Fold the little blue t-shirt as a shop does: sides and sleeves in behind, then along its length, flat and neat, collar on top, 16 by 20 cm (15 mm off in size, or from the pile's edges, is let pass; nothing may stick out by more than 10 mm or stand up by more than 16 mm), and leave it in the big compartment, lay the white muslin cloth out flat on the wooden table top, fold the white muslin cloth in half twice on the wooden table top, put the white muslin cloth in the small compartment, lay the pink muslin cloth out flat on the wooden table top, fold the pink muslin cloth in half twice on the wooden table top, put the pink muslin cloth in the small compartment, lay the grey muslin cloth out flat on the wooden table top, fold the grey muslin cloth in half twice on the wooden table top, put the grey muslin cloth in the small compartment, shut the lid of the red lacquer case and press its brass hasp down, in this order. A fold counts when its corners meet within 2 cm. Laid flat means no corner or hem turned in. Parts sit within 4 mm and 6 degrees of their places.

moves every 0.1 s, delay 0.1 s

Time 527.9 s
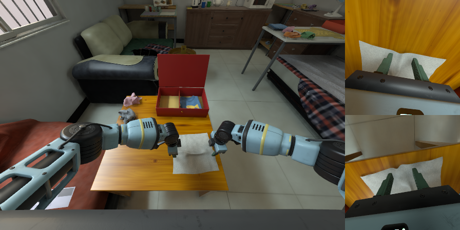C550 R559670319497600500507500400052e611578273 L502669319510599501493500600052e434580290 E500550

hold
R500502501 L500502500
R500505501 L500505500
R500509502 L500508500
R501510502 L499510500
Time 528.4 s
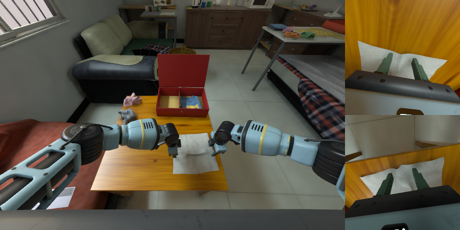C550 R560672320497600500507500400052e610579273 L502671319510599501493500600052e434582289 E500550

R501509501 L499509500
R500506501 L500506500
R500503501
hold
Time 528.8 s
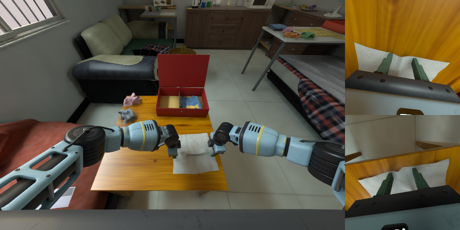C550 R560674320497600500507500400052e609581273 L502673319510599501493500600052e435583289 E500550

hold
R500502500500500500490 L500503500500500500490
R500502500500500500490 L500503500500500500490
L500503500500500500490
L499503500
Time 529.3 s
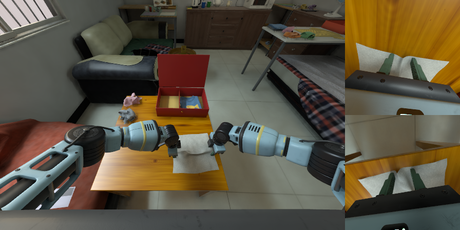C550 R560674320497600500507500400042e609581273 L502673319510599501493500600042e435583289 E500550

R501502500500500501494 L499503500500500500494
hold
R501502500500500500500
hold
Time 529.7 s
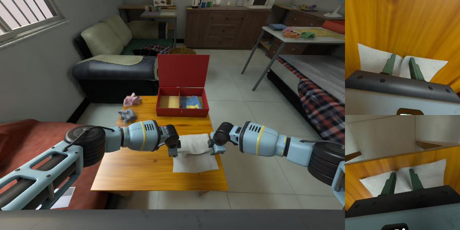C550 R560674320496600500508500400037e609581273 L502673319510599501493500600037e435583289 E500550

R501502500500500500492 L499503500500500500491
hold
hold
hold
R501502500500500500492 L499503500500500500493
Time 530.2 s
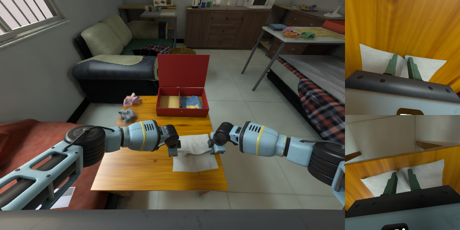C550 R560674320496600500508500400029e609581273 L502673319510599501493500600028e435583289 E500550

hold
hold
hold
R501502500500500500493 L499503500499500500492
hold
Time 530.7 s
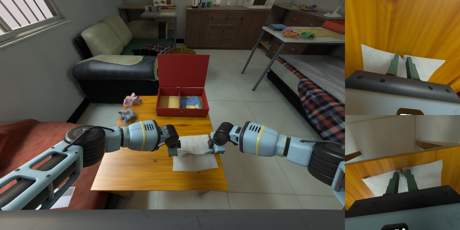C550 R560674320496600500508500400015e609581273 L502673319511599501493500600015e435583288 E500550

hold
L499503499
R501502500500500500494 L499503499500500500495
hold
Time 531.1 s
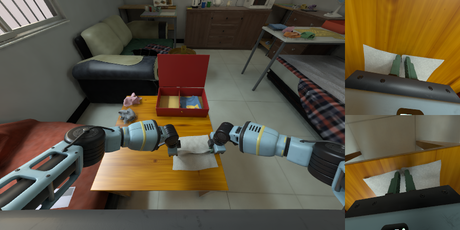C550 R560674320496600500508500400007e609581273 L502673319511599501493500600008e435583288 E500550

hold
hold
R501502500500500499495
hold
hold
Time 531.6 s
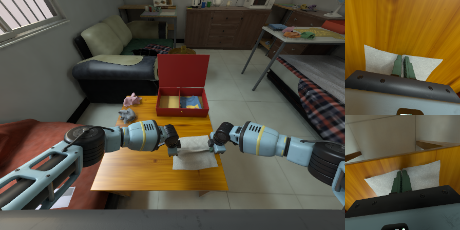C550 R560674320497600500508500400003e609581273 L502673319511599501493500600008e435583288 E500550

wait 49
L499502500
R500501500
R500500500 L499501500500500500495
L499500500
R501500500
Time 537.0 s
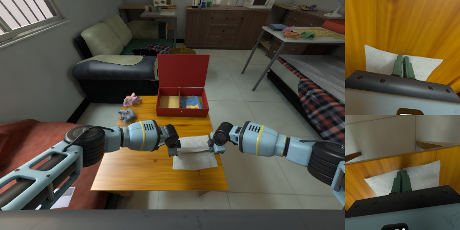C550 R560674320497600500508500400003e609581273 L502673319511599501493500600002e435583288 E500550

hold
hold
R500500500
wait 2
R500496500 L500496500
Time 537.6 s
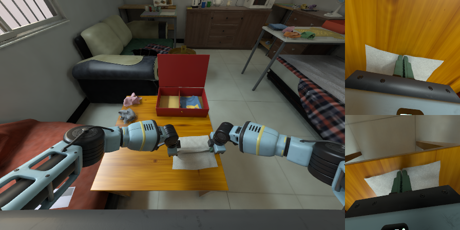C550 R560674320497600500508500400003e609581273 L502673319511599501493500600002e435583288 E500550

R500492499 L500492500
R500486499500501500500 L501487500
R500483498e507489501 L501483499500501499500
R500481498 L501481499
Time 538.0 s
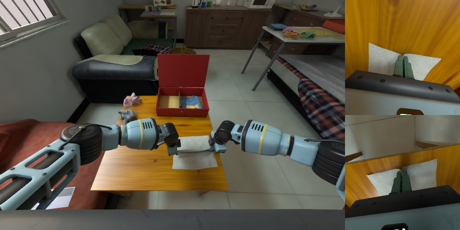C550 R560669320497600500507500400003e611577273 L502667319511599501494500600002e432580290 E500550

R500480497499501501500 L501480499500501499500
R500479497 L501480499500501498500e492488505
R501480496500501500500 L500480499
R500480495499501499500 L500480498499501499500
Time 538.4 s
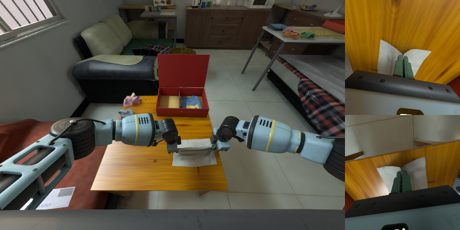C550 R560660318496600500505500400003e615573272 L502658319513599501495499600002e428575292 E500550

R500479495498501500500 L500479497498501500500
R500478493497501500500 L500478494497501500500
R500478490497501500500 L500478491497502500500
R500479489498501500500 L500479490497502500500
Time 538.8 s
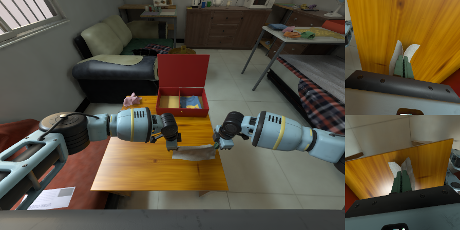C550 R560650315497600497504497400003e618569271 L503649316514599498497503600002e426571293 E500550

R500481488497502500500 L500482488497501500500
R500486488 L500486487497501500500e495491502
R499491487497501500500 L500491486497501500500
R500495486496501500500 L500495485497501500500
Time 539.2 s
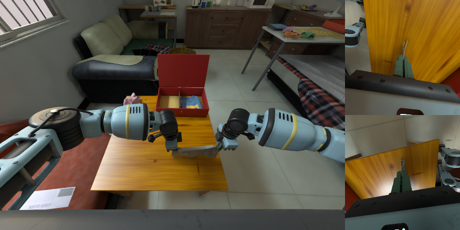C550 R560644310496600493501493400003e621567270 L503642310514599493499507600002e423568294 E500550

R500498485496500500500 L500498485497501500500
R500499483497500500500e504496497 L499499484496500500500
R500499482497501500500 L500499482496500500500
R500499481496501500500 L500499481496501500500
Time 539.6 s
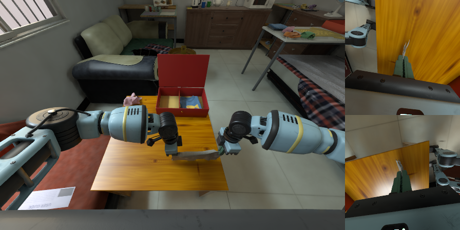C550 R560643303496599489501489401002e623565268 L502642303514598488499512599002e422568293 E500550

R501500479496500500500 L500499479496501500500
R500500478496500500500 L500499478497500500500
R500500477496500500500 L499499477497500500500
R500500477496500500500 L499500477496501500500e497501499
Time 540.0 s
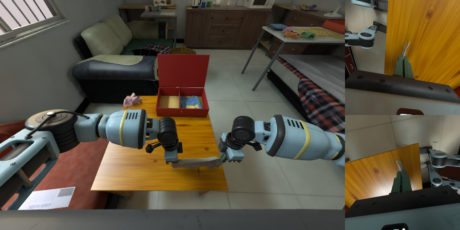C550 R560643293496598483500483401002e625566265 L502641294514598483500517599002e420570292 E500550

R500500477497501500500 L500500478496501500500e499500500
R500500482498501500500 L500500482
R500500488498500500500 L500500487499500500500
R500500494 L500500494499500500500
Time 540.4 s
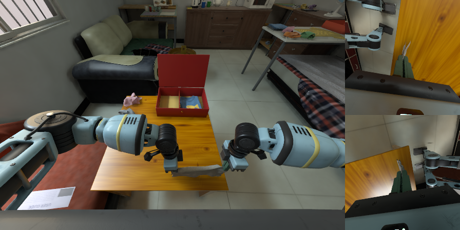C550 R560642286496598479500479402002e627566262 L502641286514597480501520598002e420570292 E500550

hold
L500500500
hold
hold
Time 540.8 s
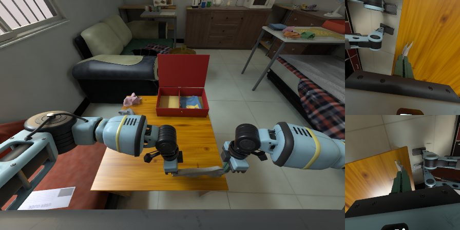C550 R560642285496598479500479402002e627566262 L502641285514597479501521598002e420570292 E500550

hold
hold
hold
hold
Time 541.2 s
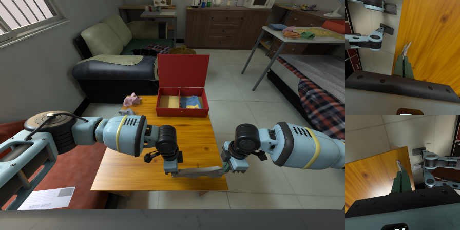C550 R560642285496598479500479402002e627566262 L502641285514597479501521598002e420570292 E500550

hold
hold
hold
hold
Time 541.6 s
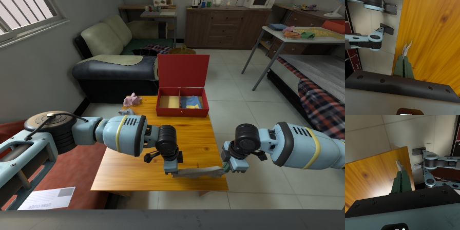C550 R560642285496598479500479402002e627566262 L502641285514597479501521598002e420570292 E500550

hold
R500500496 L500500495
R500500490499500500500 L500500490499500500500
R500500484498500500500 L500500485498500500500
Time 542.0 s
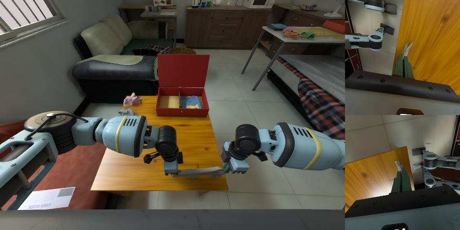C550 R560642283496598479500479402002e628566261 L502641283514597479501521598002e420571292 E500550

R500501481497500499500 L500500481497500500500
R500502479497500499500 L500501479497500500500
R500502478497500500500 L499502479497500500500
R500502480497500500500 L499502479497500500500
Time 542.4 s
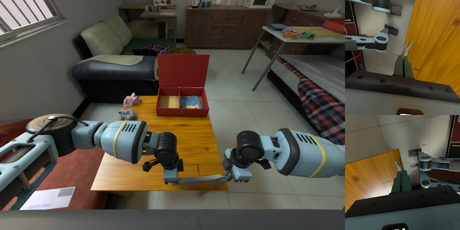C550 R560643274497597475500475403002e629567259 L502642275514596475501525597002e419573291 E500550

R500503480497500500500e503499496 L500502479497500500500
R500506480496500500500 L500506480496500500500
R500510482495500500500 L500510481495500500500
R500514487494500500500 L500514487494500500500
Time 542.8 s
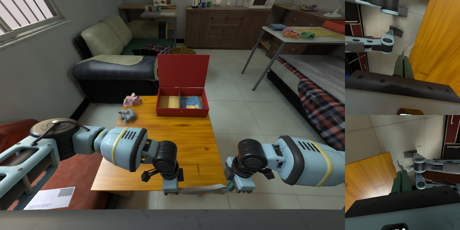C550 R560646266497595469500469405002e630568257 L502644266514594469501531595002e419577289 E500550

R500515495494500500500 L500515496494500500500
R500514507494500501500 L500514508494500500500
R499512518494500501500 L500513517494500500500e504503500
R499510521495500500500 L500511520494500500500
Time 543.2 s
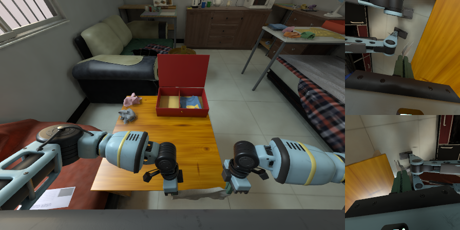C550 R560652268496592460500460408002e627571260 L502651268514591461500540592002e420580288 E500550

R500508521496500500500 L500509520496500500500
R500507521497500500500 L501507520497500500500
R500507521497500500500 L500507521497500500500
R500507521497500500500 L500507521497500500500
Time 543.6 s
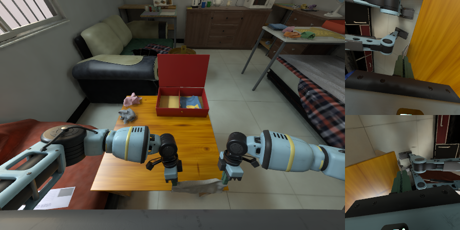C550 R560655277496589455500455411002e622574265 L502654277514588455501545589002e423581288 E500550

R500507521497500500500e487502513 L500507521497500500500
R500507521497500500500 L500508520497499499500
R500508520497500500500 L500509520497499498500
R499509519498500500500 L500510520498499498500
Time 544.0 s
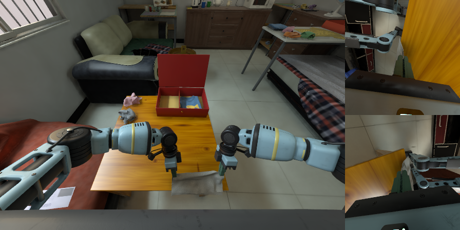C550 R560659286496587450500450413002e616576270 L502657286516586451501550587002e426583287 E500550

R500510519498500500500 L501510520498499498500
R500510520497500500500 L501510520497499498500
R500510520497500500500 L500510519497499499500
R500510519 L500511519498499499500
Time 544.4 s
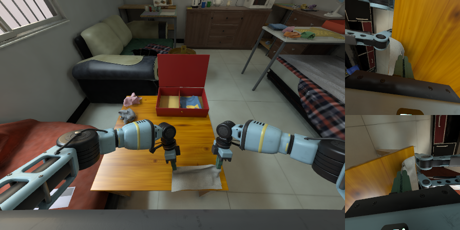C550 R560663294496584446500446416002e608579275 L502662295519583447501553585002e432586286 E500550

R500511519499500500500 L501511519499499499500
R500511518499500500500 L500511518499499500500
R500510516499500500500 L500510517499500500500
R500508513 L500508513499500500500
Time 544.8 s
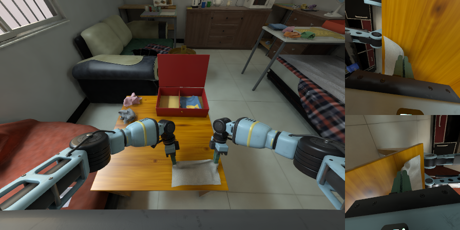C550 R560668302496583445500445417002e600582278 L502666303520581446501555583002e441588285 E500550

R499505509499500500500 L500506508
R499503504 L500503504500500500500
R500501501
hold
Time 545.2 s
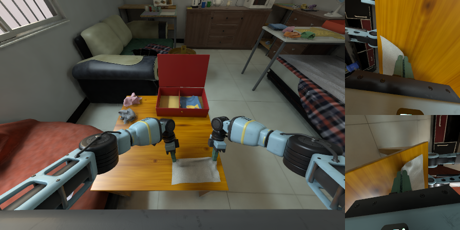C550 R560669304496583444500444417002e597583280 L503668305520581445501556583002e445588285 E500550

hold
R500501501 L499501501500500499500
R500502502 L500503502500499499500
R500504502 L500504503500499499500
R500504503500500500510 L500504503500499498510
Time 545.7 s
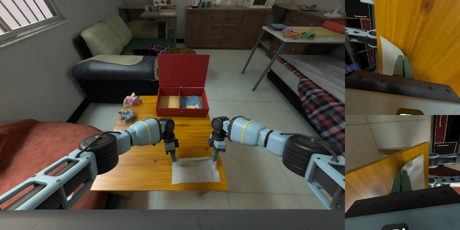C550 R560670305496583444500444417002e596584280 L502669305521581445500556583002e446588284 E500550

R500503502500500500505 L500503502500499498505
R500501501500500500503
hold
R500500501 L500499500500500500505
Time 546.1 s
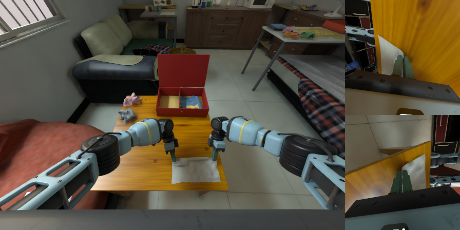C550 R560671306496583444500444417009e595584280 L502670306524581446501556583005e446589284 E500550

hold
hold
hold
R500500500500500500506 L500500500500500500507
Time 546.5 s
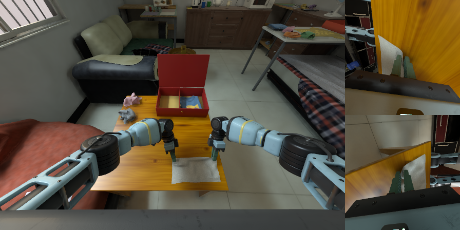C550 R560671306496583444500444417009e594584280 L502670306524581446501556583009e446589284 E500550

R500499500
R500498500500500500504 L500499501500500500503
R500497501502501500500e505494501 L500497501501500500500
R500496501503501500500 L500495501502500501500
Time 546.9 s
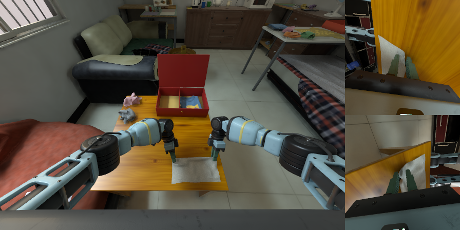C550 R560670306496583444500444417019e595583280 L502669306524581446501556583019e445588284 E500550

R500491503504500500500 L500491503504500501500e489491507
R500487504505500500505 L501487505505501501505e486487508
R501485505505500500500 L500486505505501501500
R500487503505500500503 L500487503506501502503
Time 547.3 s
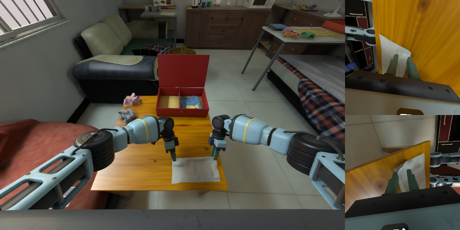C550 R560666307496586450500450413024e601579280 L503665308522584451501550586024e440584287 E500550

R500489499508500499500 L499489498508501503500
R501492492511500499504 L500491493511501503504
R501493485513500500500 L500493486513501504500
R500494481513500500503 L500493481513502504503
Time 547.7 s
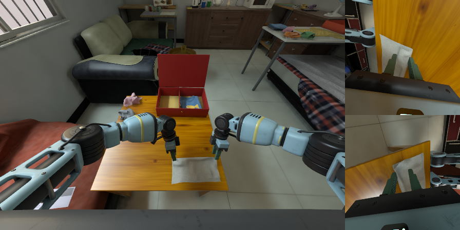C550 R560662306497593463499463407031e611575275 L503660306517591463500537593031e431580290 E500550

R500495479513500500500 L499495478513502504500
R500497478512500500500 L499496478512501504500
R501500479510500500500 L500499479510501503500
R501503480508500500500 L499502480509501502500e498495502
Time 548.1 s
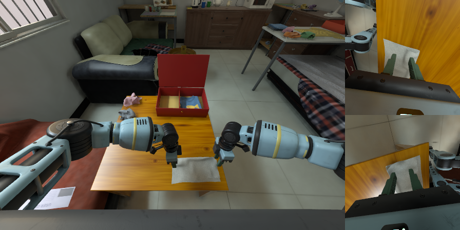C550 R560660297496598481500481402034e621573267 L502658297511598481500519598034e426576291 E500550

R501506481508500500500 L498506481508500502500
R501509481507500500500 L497508481507500502500
R502512481506500500500 L496511481506500502500
R502513482506500500500e506503490 L495512483506500502500
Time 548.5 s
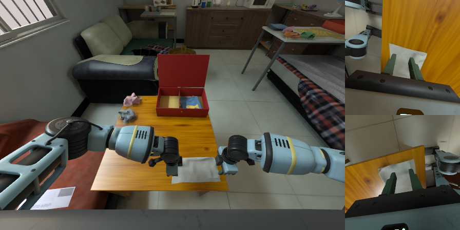C550 R560662288496600493500493400034e625574261 L501661289508599493500507600034e426577291 E500550

R502511486505500500500 L496510486505500502500
R501508491504500500500 L497508490503501501500
R500504495 L499504495
L499502498
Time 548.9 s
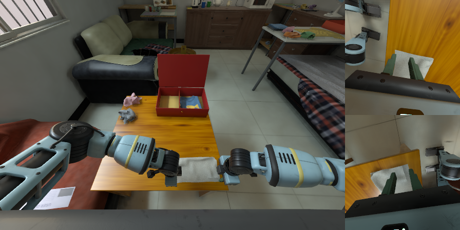C550 R560667283496600500500500400034e626575258 L500665283506600500501500600034e426579289 E500550

hold
hold
R500503502 L500502500
R500506503500500499500 L501505500500500501500
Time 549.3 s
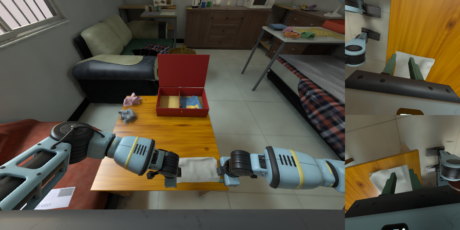C550 R560667283496600500500500400034e626575258 L500666283506600500501500600034e426580289 E500550

R499509503 L501508499
R499511503500500499500 L501510499500500501500
R499512503 L501512500
R500512502500500499500 L501512500
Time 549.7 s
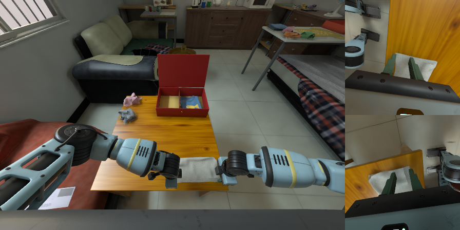C550 R560672284498600500500500400034e624578260 L500670283504600500501500600034e428582288 E500550

R500510501 L500510500
R500507500 L500507500
hold
L500502500500500501500
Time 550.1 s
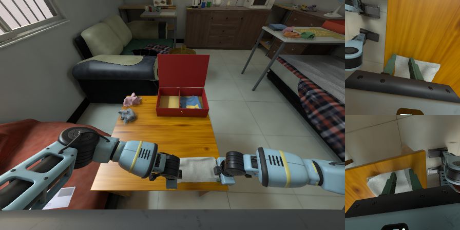C550 R560674285498600500500500400034e623579260 L500673283504600500501500600034e429584288 E500550

hold
hold
R500504499499500500497 L500502499500500500497
R500504498499500500495 L500502498500500500492
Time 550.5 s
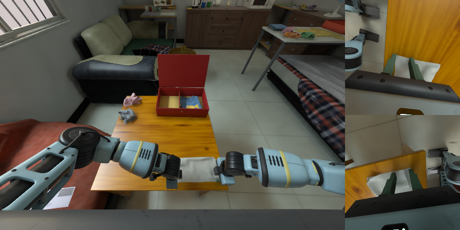C550 R560674285498600501500501400031e623579260 L500673283503600500501500600031e429584288 E500550

hold
R501504496499500500497 L499501497499500500497
R501504495 L499501496
R501504495499500500497 L500502497500500500496e501498501
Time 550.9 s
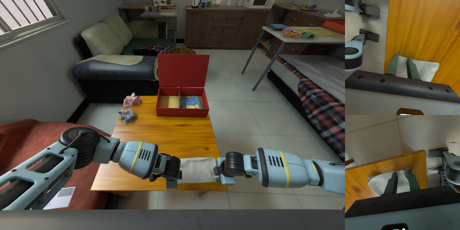C550 R560674285499600501500501400027e623579260 L500673282504600500501500600024e429584287 E500550

L500502497
R501504496498500500497 L500501497499500500495
R501504495 L500501497
L499502498
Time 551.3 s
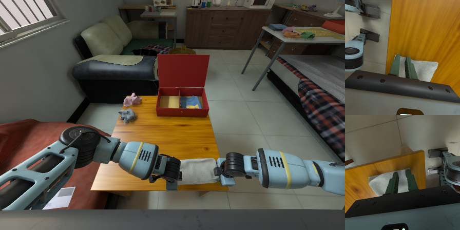C550 R560674284498600501500501400022e623579260 L500673281504600500501500600015e430584288 E500550

R501504496 L499502498
hold
hold
R501501497 L500499499
R501498497 L500496499
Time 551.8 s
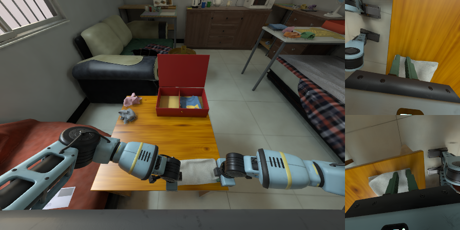C550 R560674284499600501500501400022e623579260 L500673281504600500501500600015e429584288 E500550

R501493498 L500491500
R500489500 L499488501
R501487502 L499488504
R503487504 L499490506
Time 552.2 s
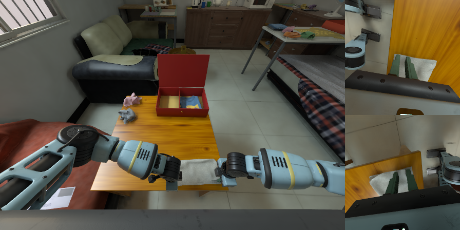C550 R560671283499600500500500400021e624577259 L500669281504600500501500600015e428581289 E500550

R505488506 L499491510
R506489506 L499492512
R505492505 L499494510
R503495505 L499497507
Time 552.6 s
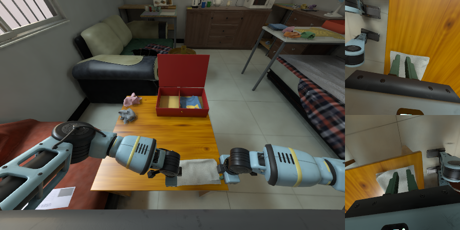C550 R562665285499600500500500400021e626574259 L500665285504600500501500600015e427579290 E500550

R502497503 L499499505
hold
hold
hold
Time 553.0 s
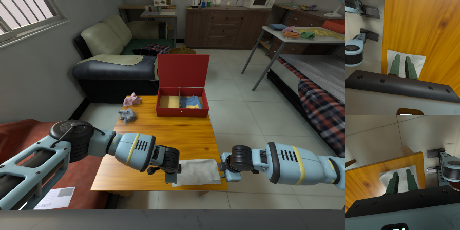C550 R563664286499600500500500400021e627574259 L499665287504600500501500600015e427578290 E500550

R498503498500500500503 L501501496501500500504
R497505495501500500508 L501502493501500500510
R495507492 L501505490
R494509492501500500505 L501507489500500500508
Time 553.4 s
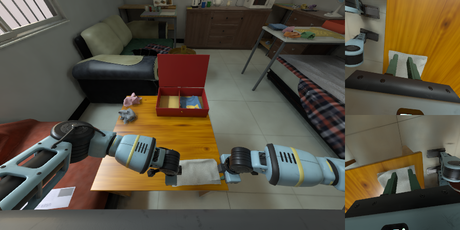C550 R562666284499600500500500400029e626575258 L500666284504600500501499600025e427579290 E500550

R495512493e496505502 L502509490501500500500
R496512494 L502511492
R498512497501500500500 L501512495
R500512499 L500512498e504504498
